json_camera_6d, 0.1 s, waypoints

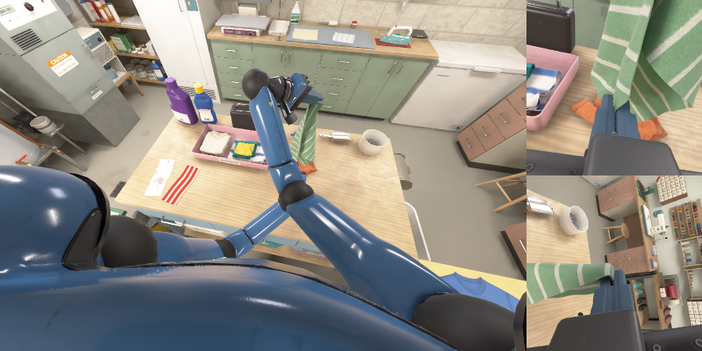R 175 -251 568, 87 -7 50, 43 -41 -80, 2. L 148 -54 833, 14 -67 73, 99 13 -7, 6. Base. Camera 851, 0 -53 -85
{"right": {"position": [0.175, -0.251, 0.568], "rotation": [-0.260, -0.907, 0.330, 0.428, -0.415, -0.803], "gripper": 0.002}, "left": {"position": [0.148, -0.054, 0.833], "rotation": [0.044, -0.731, -0.681, 0.989, 0.126, -0.071], "gripper": 0.006}, "base": [0.000, 0.000, 0.000]}

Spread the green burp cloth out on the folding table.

{"right": {"position": [0.176, -0.249, 0.568], "rotation": [-0.260, -0.908, 0.329, 0.428, -0.414, -0.804], "gripper": 0.000}, "left": {"position": [0.148, -0.054, 0.833], "rotation": [0.044, -0.731, -0.681, 0.990, 0.125, -0.071], "gripper": 0.000}, "base": [0.000, 0.000, 0.000]}
